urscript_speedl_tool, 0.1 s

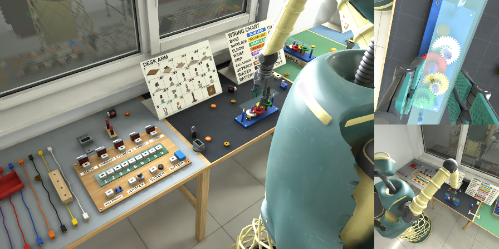R 360 903 1216, 0 100 0, -60 0 80, 43. Base. Camera 1017, 0 66 75, 100 0 0

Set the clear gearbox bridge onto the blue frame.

speedl(in_tool([-0.002, 0.001, 0.023, 0.00, 0.00, 0.00]), a=5)
rq_move(164)
set_base([0.000, 0.000, 0.00])
